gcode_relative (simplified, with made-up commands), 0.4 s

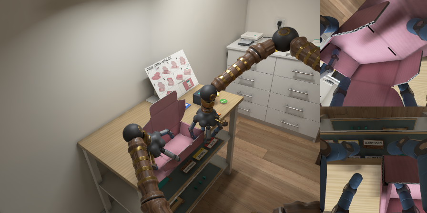R 710 -149 835, 9 -5 -100, 72 69 3, 83, tips 0 -46 179, 46 0 179, 10 57 181, -46 0 179. L 783 111 868, 2 -57 -82, -4 82 -57, 151, tips 0 84 179, 87 0 179, 0 -86 179, -87 -1 179. Base. Camera 172 698 1683, 60 -59 -54, -74 -67 -10

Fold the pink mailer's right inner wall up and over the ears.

T1 G91 G1 X2.4 Y-7.4 Z6.2 A0.0 B0.0 C0.0 S53.1
T1 M100 (middle) -8.0 -6.7 -4.1
T2 G91 G1 X-0.3 Y0.0 Z0.3 A0.0 B0.0 C0.0 S173.2
T2 M100 (index) 1.4 -0.2 -0.2
T2 M100 (ring) -3.3 2.2 -0.2
